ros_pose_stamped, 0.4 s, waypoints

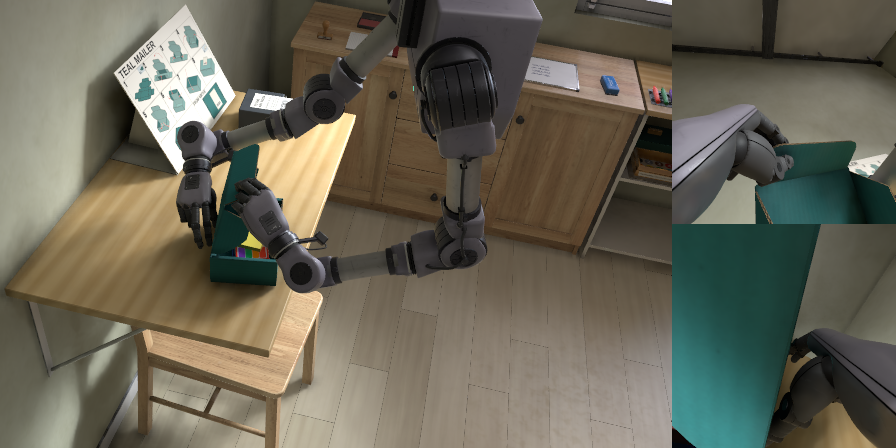R 475 1 1030, -22 36 -91, 9 93 35, 96, tips 15 -12 123, 26 106 124, 5 106 125, -11 40 66, -27 38 59. L 392 63 1211, 58 -80 -19, -28 2 -96, 0, tips 16 -44 121, 21 -57 125, 5 -53 126, -12 -43 56, -28 -41 51. Base. Camera 306 1209 2133, -7 -75 -66, -100 1 10
right_pose: {position: {x: 0.4754, y: 0.0011, z: 1.0302}, orientation: {x: -0.025, y: -0.976, z: -0.182, w: 0.120}}
right_gripper: {position: 0.0960}
right_thumb: {thumb_x: 0.0152, thumb_y: -0.0122, thumb_z: 0.1229}
right_index: {index_x: 0.0259, index_y: 0.1056, index_z: 0.1242}
right_middle: {middle_x: 0.0050, middle_y: 0.1059, middle_z: 0.1252}
right_ring: {ring_x: -0.0113, ring_y: 0.0399, ring_z: 0.0658}
right_little: {little_x: -0.0270, little_y: 0.0376, little_z: 0.0591}
left_pose: {position: {x: 0.3919, y: 0.0628, z: 1.2110}, orientation: {x: -0.316, y: 0.703, z: -0.623, w: 0.129}}
left_gripper: {position: 0.0000}
left_thumb: {thumb_x: 0.0164, thumb_y: -0.0444, thumb_z: 0.1215}
left_index: {index_x: 0.0213, index_y: -0.0571, index_z: 0.1247}
left_middle: {middle_x: 0.0050, middle_y: -0.0529, middle_z: 0.1263}
left_ring: {ring_x: -0.0117, ring_y: -0.0425, ring_z: 0.0559}
left_little: {little_x: -0.0278, little_y: -0.0406, little_z: 0.0511}
base: {forward: 0.0000, left: 0.0000, turn_left: 0.000}

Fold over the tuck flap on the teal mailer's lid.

right_pose: {position: {x: 0.4749, y: 0.0011, z: 1.0301}, orientation: {x: -0.025, y: -0.976, z: -0.182, w: 0.120}}
right_thumb: {thumb_x: 0.0156, thumb_y: -0.0112, thumb_z: 0.1234}
right_index: {index_x: 0.0256, index_y: 0.1058, index_z: 0.1241}
right_middle: {middle_x: 0.0050, middle_y: 0.1055, middle_z: 0.1251}
right_ring: {ring_x: -0.0115, ring_y: 0.0399, ring_z: 0.0659}
right_little: {little_x: -0.0272, little_y: 0.0378, little_z: 0.0588}
left_pose: {position: {x: 0.3546, y: 0.0629, z: 1.1874}, orientation: {x: -0.348, y: 0.712, z: -0.604, w: 0.089}}
left_gripper: {position: 0.0001}
left_thumb: {thumb_x: 0.0208, thumb_y: -0.0764, thumb_z: 0.1006}
left_index: {index_x: 0.0194, index_y: -0.0374, index_z: 0.1156}
left_middle: {middle_x: 0.0050, middle_y: -0.0273, middle_z: 0.1091}
left_ring: {ring_x: -0.0116, ring_y: -0.0421, ring_z: 0.0562}
left_little: {little_x: -0.0277, little_y: -0.0407, little_z: 0.0511}
base: {forward: 0.0000, left: -0.0001, turn_left: 0.000}
